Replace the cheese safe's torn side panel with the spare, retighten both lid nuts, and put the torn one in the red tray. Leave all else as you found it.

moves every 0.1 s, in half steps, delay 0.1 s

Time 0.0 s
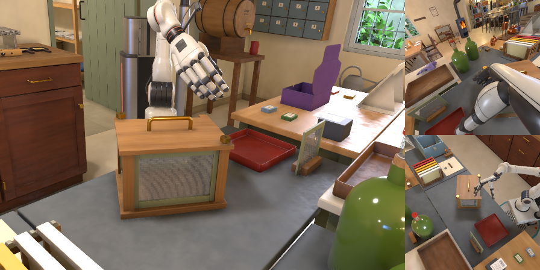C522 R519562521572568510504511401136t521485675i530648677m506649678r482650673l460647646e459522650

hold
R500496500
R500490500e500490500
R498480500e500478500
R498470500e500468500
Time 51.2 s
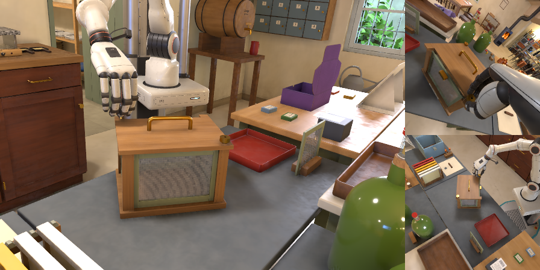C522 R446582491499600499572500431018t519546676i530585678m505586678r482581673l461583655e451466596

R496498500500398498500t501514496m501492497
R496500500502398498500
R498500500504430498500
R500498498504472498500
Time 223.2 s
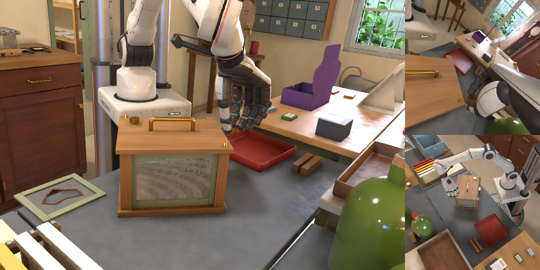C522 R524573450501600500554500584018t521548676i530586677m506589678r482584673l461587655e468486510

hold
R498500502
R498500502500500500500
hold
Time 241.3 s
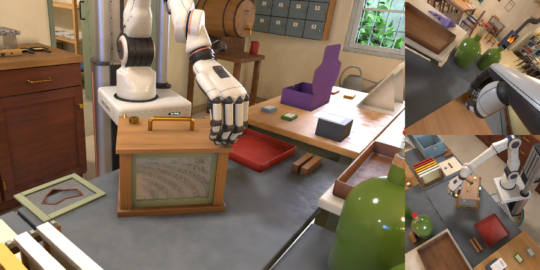C522 R521581455500600500567500426015t521551675i530591678m506583677r482582673l461584655e451463551

R498504504500526502500
R498504504500526502500
R498504504500524502500
R498504504500526502500
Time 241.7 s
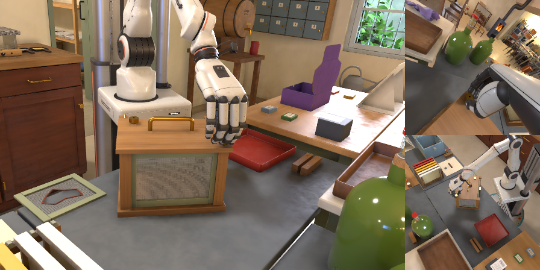C522 R521581455500600500551500414015t522551675i530591678m506583677r482582673l461584655e451463553

R498504502500530502500
R498504502500536502500
R498504502500542502500
R498504502500548502500
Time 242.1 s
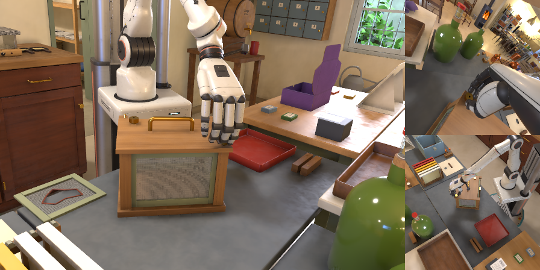C522 R521581455501600501530500405015t522551675i530591678m506583677r482582673l461584655e452463553

R498504502500566502500
R498504500500584504500
R498504500500592504500t503514496i500488497m500499500
R498506500500596504500
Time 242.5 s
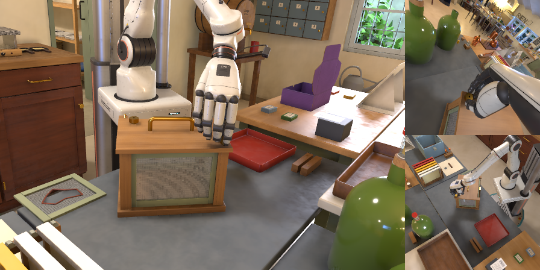C522 R521581455501600501482501402015t522550675i530591678m506582677r482582673l461584655e459464550

R496506500500598504500
R496506500502602504500t502517495
R496506498504602504500t502517495m500498499
R494506498504606504500
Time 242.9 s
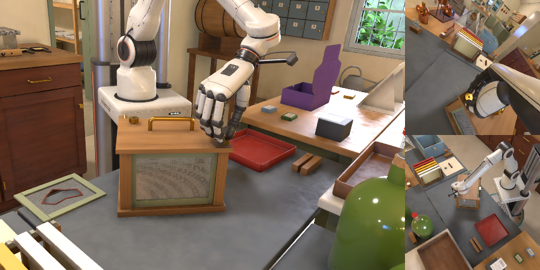C522 R522581455502600499420501440015t522549676i531589678m506581677r482582673l461584655e474472539

R494506500502608504500
R492506500502606502500t504517495i499492498
R490506499504606502500t504513496i499494498m500501500
R490506499504608502500t504511497i499495499m500502501
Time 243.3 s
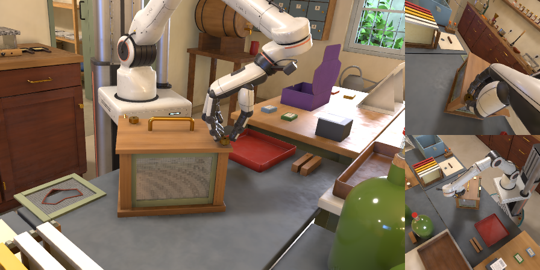C522 R522581454501600499401501515015t521548676i531588678m506580676r482582673l461584655e485485523

R490506501502606502500t503507498i499498499
R490504501502606500500t503506499m500502501
R488504501504602500500t502504500i500499500m500501500
R488504501504596500500t500502500i501500500m500499499
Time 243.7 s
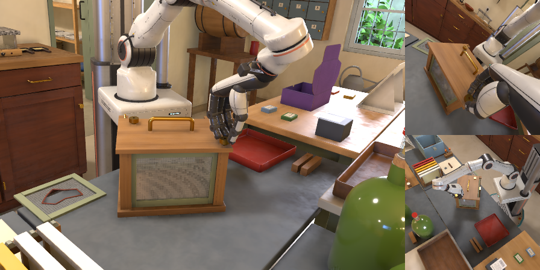C522 R522581454500600499443501582018t520545676i530587678m506582677r482582673l461584655e484495510

R492502504502572498500t501501499i501502500m500500499r500501500l500501500
R494502504502534498500t502501499i500503500r500502500l500502500
Rt502500499i500504500m500502500r500503500l500503500
Rt502500499i500503500m500503500r500504500l500504500
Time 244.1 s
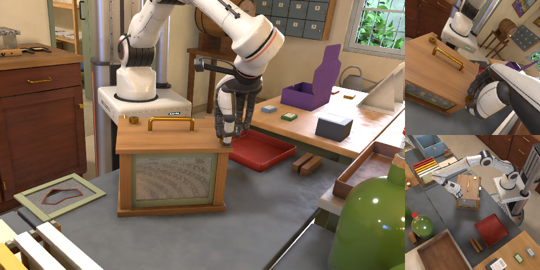C522 R521582454500600500491500600022t518542676i531589678m506583676r482583673l461585655e477494507

Rt503494500i500508500m500513501r500512500l500512500
Rt503491500i500508500m500513501r500512500l500513500
Rt503491500i499505500m500510501r500511500l500511500
Rt501497501
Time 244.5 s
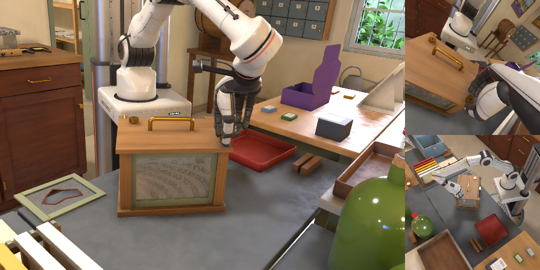C522 R520582454500600500491500600037t521537676i530597678m506594677r482594673l461597655e477494507

R498498500500476500500t500501500
R498500496498438500500
R500500494498414500500t499502500
R500500498498404500500
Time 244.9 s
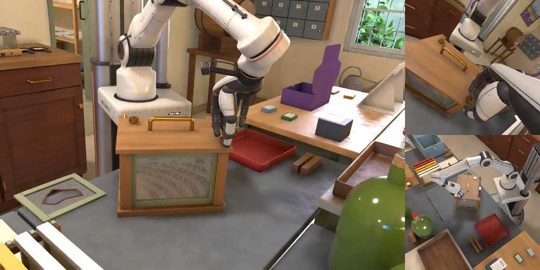C522 R520582454501600500469500595042t522534676i530598678m505598678r482599673l461601655e480495507

R500500500498400500500
R502498502498396502500
R500498502498398504500
R500498502498396502500
